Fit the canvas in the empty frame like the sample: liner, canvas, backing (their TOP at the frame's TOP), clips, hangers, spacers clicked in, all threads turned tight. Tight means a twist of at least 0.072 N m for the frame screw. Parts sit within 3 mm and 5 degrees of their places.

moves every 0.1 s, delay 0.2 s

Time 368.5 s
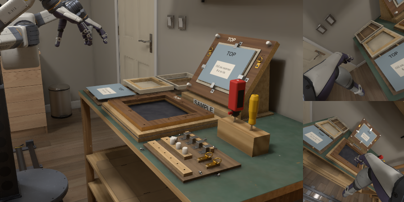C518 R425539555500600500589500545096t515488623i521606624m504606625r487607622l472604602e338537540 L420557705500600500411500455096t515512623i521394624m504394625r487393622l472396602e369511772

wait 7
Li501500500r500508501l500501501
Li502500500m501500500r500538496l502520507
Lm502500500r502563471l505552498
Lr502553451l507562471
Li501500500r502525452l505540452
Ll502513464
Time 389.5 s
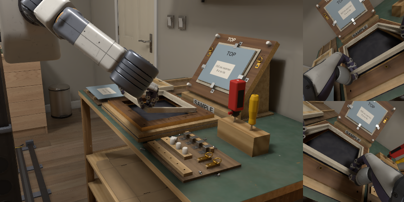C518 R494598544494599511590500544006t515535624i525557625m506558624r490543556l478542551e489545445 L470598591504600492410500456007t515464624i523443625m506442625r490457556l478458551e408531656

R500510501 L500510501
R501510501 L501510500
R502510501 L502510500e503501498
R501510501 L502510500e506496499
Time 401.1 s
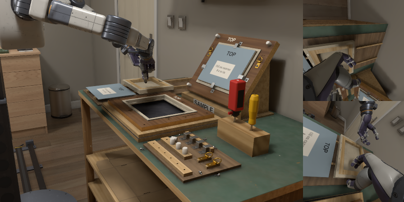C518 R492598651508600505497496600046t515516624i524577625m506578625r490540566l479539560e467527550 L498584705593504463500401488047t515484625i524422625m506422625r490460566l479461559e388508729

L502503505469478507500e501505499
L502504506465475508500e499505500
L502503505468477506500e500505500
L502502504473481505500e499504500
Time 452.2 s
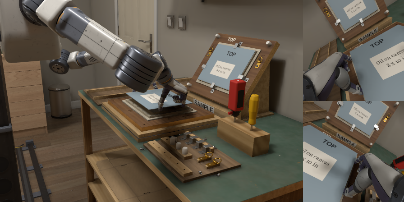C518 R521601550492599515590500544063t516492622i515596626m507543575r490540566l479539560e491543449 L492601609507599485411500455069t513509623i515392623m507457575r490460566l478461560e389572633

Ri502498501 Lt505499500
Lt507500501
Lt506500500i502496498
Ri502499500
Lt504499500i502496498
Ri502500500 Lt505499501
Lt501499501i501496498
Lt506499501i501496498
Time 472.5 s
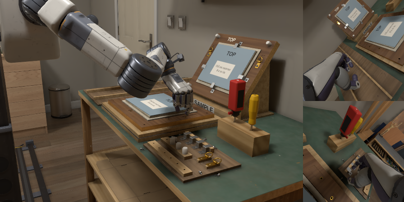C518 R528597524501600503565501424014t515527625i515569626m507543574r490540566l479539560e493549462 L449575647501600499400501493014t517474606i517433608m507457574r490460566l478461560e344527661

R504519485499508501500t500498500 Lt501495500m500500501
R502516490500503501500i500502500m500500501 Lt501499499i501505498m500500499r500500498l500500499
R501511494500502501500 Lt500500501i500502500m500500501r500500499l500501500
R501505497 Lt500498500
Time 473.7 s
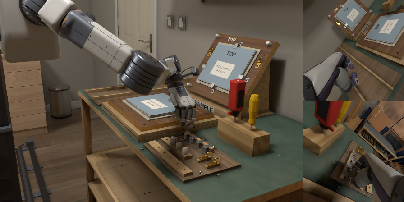C518 R531607515500600500543500410013t515527624i515567625m507543575r490540566l479539559e493547461 L446573650500600500400500497005t518467606i518439608m506456574r490460566l478461560e340518662

R499510500
R499514501500500499500
R500515501
R500513501
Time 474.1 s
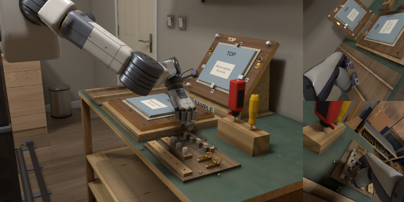C518 R530610515500600500543500410013t515527624i515567625m507543575r490540566l479539559e493548461 L446573650500600500400500497005t518467606i518439608m506457574r490460566l478461560e340518662

R500510500
R500506500
hold
hold
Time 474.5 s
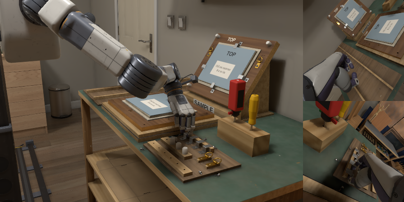C518 R531615515500600500543500410013t515527624i515567625m507543575r490540566l479539559e492550462 L446573650500600500400500497005t518467606i518439608m506457574r490460566l478461560e340518662

Rt500505500i500496500
hold
Rt500505500i500496500
Rt500504500i500496500
Rt500504500i500496500
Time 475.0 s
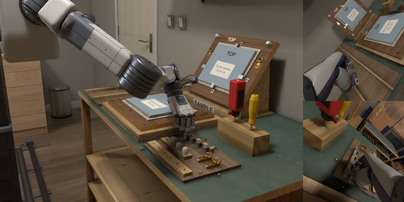C518 R531615515500600500543500410008t515530624i516564625m507543574r490540566l479539559e492551462 L446573650500600500400500497005t518467606i518439608m506457574r490460566l478461560e340518662

Rt500502499i500498499
Rt500503499i500497499m500500497r500500498l500501498
Rt500506499i501495499r500500497l500500498
Rm500500497r500500497l500500497
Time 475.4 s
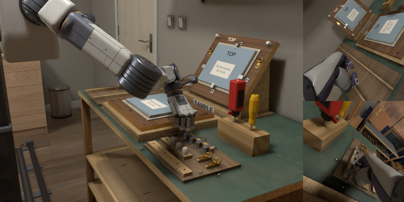C518 R531615515500600500543500410005t515532625i515562626m507543574r490540566l479539559e492550462 L446573650500600500400500497005t518467606i518439608m506457574r490460566l478461560e340518662

Rm500500497r500500497l500500498
hold
hold
R500490501
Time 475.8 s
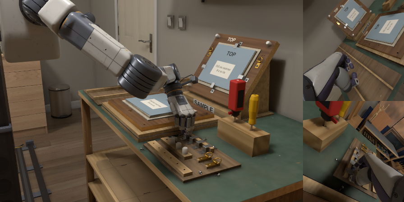C518 R531615515500600500543500410004t515533625i516562626m507544571r490540563l479539556e492550462 L446573650500600500400500497005t518467606i518439608m506457574r490460566l478461560e340518662

R500478502t501504498m500500499r500501499l500501499
R500466504e508487498
R499461507500498501500e512481499
R500465512500491501500e512481500
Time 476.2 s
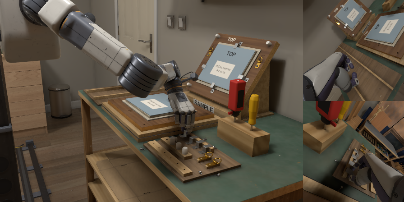C518 R531611515501600500543500410004t515533625i516562626m507544569r490540561l479540556e493549462 L446573650500600500400500497005t518467606i518439608m506457574r490460566l478461560e340518662

R501476517501482501500e508485500
R501488522501474502500e506489500
R501495525501468502500e505490499
R501499527501465502500
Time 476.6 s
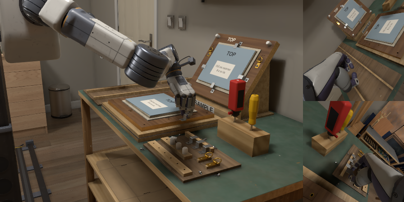C518 R531597520500600501554501416005t515533624i516562626m507544569r490541561l478540555e497542461 L446573650500600500400500497005t518467606i518439608m506457574r490460566l478461560e340518662

R501499528502464502500
R501500529502463503500
R501500528501463503500
R501500528501463502500e503490497
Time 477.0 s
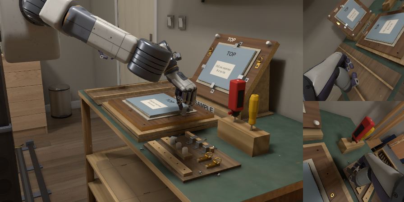C518 R531596531496600501587504452005t515533624i516562626m507544569r490541561l478540555e498539461 L446573650500600500400500497005t518467606i518439608m506457574r490460566l478461560e340518662

R501500529502464502500e504489498
R501500529501464502500
R501500529501464502500
R501500530500463503500
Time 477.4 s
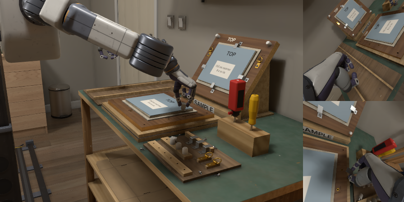C518 R531596543492600499600508503005t515533624i516562626m507544569r490541561l478540555e500535460 L446573650500600500400500497005t518467606i518439608m506457574r490460566l478461560e340518662

R501500531500463503500
R501500531500463502500
R501500531499462502500e508491520
R500500532499463502500e509491526
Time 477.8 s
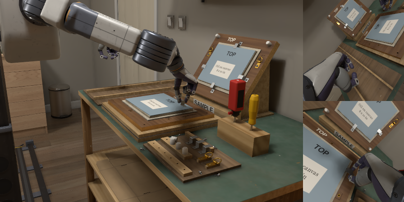C518 R531596555490599493584512553005t515533624i516562626m507544569r490541561l478540555e502533464 L446573650500600500400500497005t518467606i518439608m506457574r490460566l478461560e340518662

R501499533499463502500
R500500532498463502500
R500499531498463501500
R500500531498463501500
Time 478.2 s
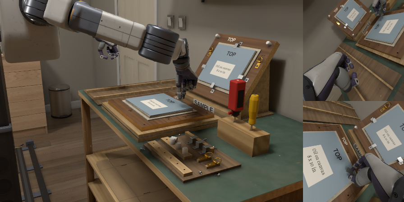C518 R531596569492599487544515588005t515533624i516562626m507544569r490541561l478540555e505530474 L446573650500600500400500497005t518467606i518439608m506457574r490460566l478461560e340519662

R500501530498464501500
R499504529498467501500
R500508528499471500500
R500513524499477500500
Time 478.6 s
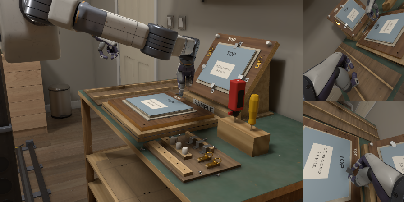C518 R532596581499598481494519598005t515533624i516562626m507544569r490541561l478540555e505530493 L446573650500600500400500497005t518467606i518439608m506457574r490460566l478461560e340519662

R500516519499484500500
R500514513499490500500
R501510508500495499500
R501505503500498499500
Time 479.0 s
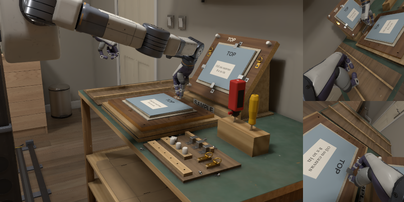C518 R531601592504598480461520590005t515533624i516562626m507544569r490541561l478540555e500532514 L446573650500600500400500497005t518467606i518439608m506457574r490460566l478461560e340519662

hold
hold
hold
hold
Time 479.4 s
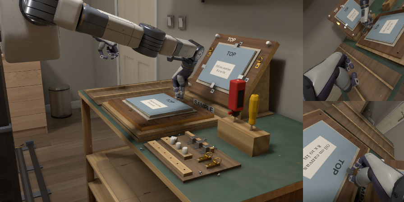C518 R532603594506598480457521588005t515533624i516562626m507544569r490541561l478540555e497533519 L446573650500600500400500497005t518467606i518439608m506457574r490460566l478461560e340519662

R501501500500499501500
R501502499
R501502499500498502500
R501502499
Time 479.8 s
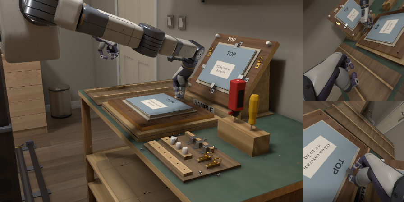C518 R532604594505598480456520588005t515533624i516562626m507544569r490541561l478540555e497533520 L446573650500600500400500497005t518467606i518439608m506457574r490460566l478461560e340519662

R500502499500499501500
R498502499
hold
hold
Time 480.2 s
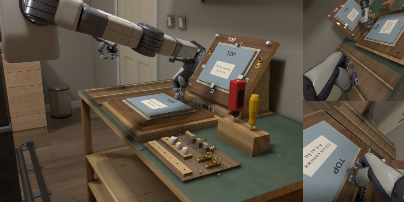C518 R532604593504598480454519587005t515533624i516562626m507544569r490541561l478540555e496533522 L446573650500600500400500497005t518467606i518439608m506457574r490460566l478461560e340519662

R500501500
hold
R499502502
R498501503501500500500
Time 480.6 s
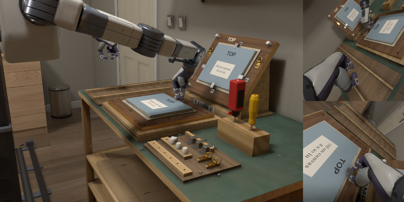C518 R532605593504598480454520587005t515533624i516562626m507544569r490541561l478540555e496533522 L446573650500600500400500497005t518467606i518439608m506457574r490460566l478461560e340519662

R499501501503500501500
R501500498504500502500
R501501498505500503500
R501500498506500503500
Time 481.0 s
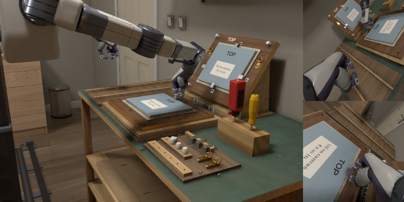C518 R531605594503598483454517587005t515533624i516562626m507544569r490541561l478540555e496534521 L446573650500600500400500497005t518467606i518439608m506457574r490460566l478461560e340519662

R502501498506500503500
R502500498506500503500
R500500499506500503500
R501501498505500503500
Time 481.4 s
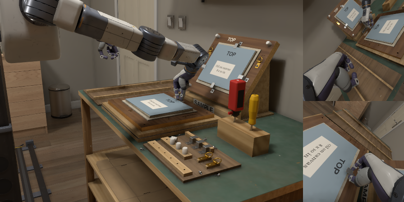C518 R532605593499600491453508588005t515533624i516562626m507544569r490541561l478540555e496535518 L446573650500600500400500497005t518467606i518439608m506457574r490460566l478461560e340519662

R501501498505500503500
R501500498505500502500
R502500499
R501501500502500501500
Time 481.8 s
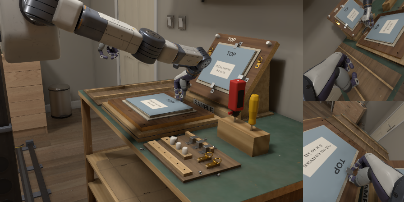C518 R532606593495600498453499588005t515533624i516562626m507544569r490541561l478540555e496537517 L446573650500600500400500497005t518467606i518439608m506457574r490460566l478461560e340518662

hold
hold
R500500501
hold
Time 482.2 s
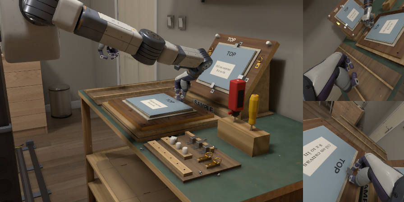C518 R532606593493600501454496588005t515532624i516562626m507544569r490541561l478540555e496538516 L446573650500600500400500497005t518467606i518439608m506457574r490460566l478461560e340518662

hold
hold
Rt500502500i500497499
Rt500501500i500500501
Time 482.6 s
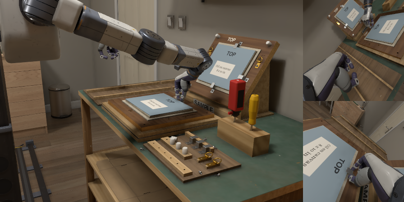C518 R532606593494600501453496588005t516532624i516562626m507544569r490541561l478540555e496538516 L446573650500600500400500497005t518467606i518439608m506457574r490460566l478461560e340519662

Rt500498500i500502500
Rt500496500i500504500
Rt500493500i500507499m500500502r500500501l500500501
Rr500500502l500499502
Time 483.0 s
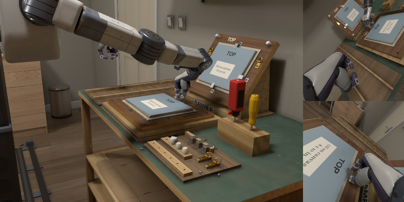C518 R532606593494600501453496588007t515531624i516563626m507544569r490541561l478540555e496538516 L446573650500600500400500497005t518467606i518439608m506457574r490460566l478461560e340519662

Rt500497500i500503500m500500502l501498503
Rm500500502r500500502l501499503
R500497500m500500502r500500502
R500492500m499500502r500500502
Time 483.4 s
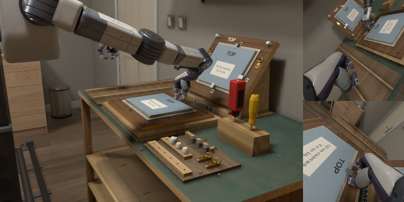C518 R532606593494600501453496588016t515525624i516569626m507544571r490541563l479539557e496538516 L446573650500600500400500497005t518467606i518439608m506457574r490460566l478461560e340519662

R500487500m499500502r500500502l500500501
R500485499e507493492
R501486499i499500500r500499501
R501489500
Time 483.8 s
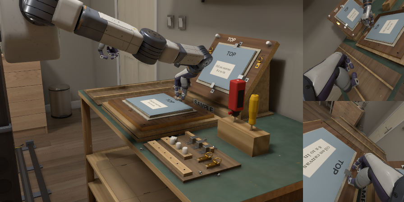C518 R532602593494600501453496588016t515525624i516569626m506543573r490541565l479539559e497537515 L446573650500600500400500497005t518467606i518439608m506457574r490460566l478461560e340519662

R499494501
hold
R500500500
hold
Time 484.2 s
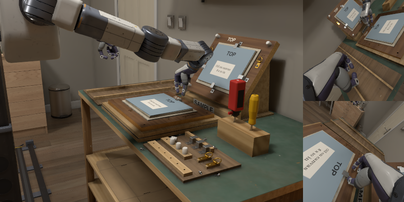C518 R532598593494600501453496588016t515525624i515569626m506543574r490540566l479539559e499535512 L446573650500600500400500497005t518467606i518439608m506457574r490460566l478461560e340518662

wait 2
R500498488t500503499i500495499
R501495473t500505499i501493499m500500498r500501498l500500498
R502496454500501499500t500502500i500496499m500500501r500501500l501500500
R502498442t500503500i500497499m500500499r500500498l500500499e509503435
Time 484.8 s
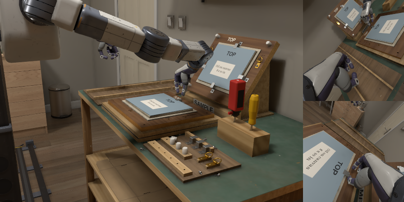C518 R532598590494600501453496588013t515526624i515567625m506543574r490540566l479539559e500535510 L446573651500600500400500497005t518467606i518439608m506457574r490460566l478461560e340518662

R502501436500500499500t499498501i499502501m500500502r500500501l500500501e504500434
R501500436499500499500
R501500436499500499500t500498500i500502500
R502500436500500499500
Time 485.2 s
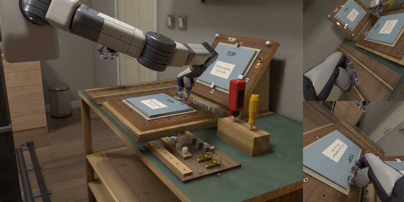C518 R533597566496600501454497589011t515528624i515566625m506543574r490540565l479539559e503537484 L446573650500600500400500497005t518467606i518439608m506457574r490460566l478461560e340518662

R502500436500500499500
R502500436e487489450
R502501436500500499500
R502502438
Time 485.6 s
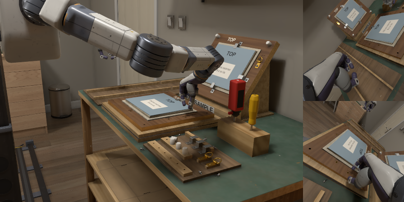C518 R534597539498600501454499589013t515527624i516566625m506543575r490541566l479539559e499536460 L446573650500600500400500497005t518467606i518439608m506457574r490460566l478461560e340518662

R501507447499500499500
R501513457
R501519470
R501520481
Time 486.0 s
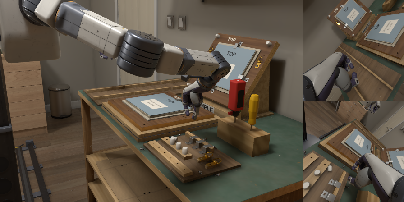C518 R535599515500600500454500589013t515527624i516566625m506543575r490541566l479539559e493531442 L446573650500600500400500497005t518467606i518439608m506457574r490460566l478461560e340518662

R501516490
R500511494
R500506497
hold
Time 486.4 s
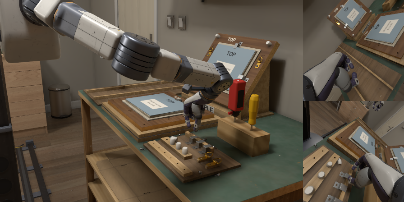C518 R535606507500600500454500589013t515527624i516566625m506543575r490541566l479539559e490533439 L446573650500600500400500497005t518467606i518439608m506457574r490460566l478461560e340518662

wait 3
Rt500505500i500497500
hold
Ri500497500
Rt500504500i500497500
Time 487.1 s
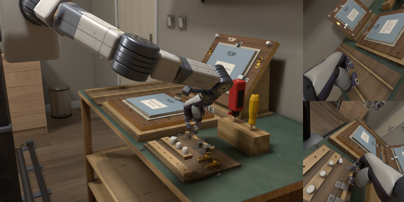C518 R535607507500600500454500589011t515528624i516566625m506543575r490541566l479539559e490533439 L446573650500600500400500497005t518467606i518439608m506457574r490460566l478461560e340518662

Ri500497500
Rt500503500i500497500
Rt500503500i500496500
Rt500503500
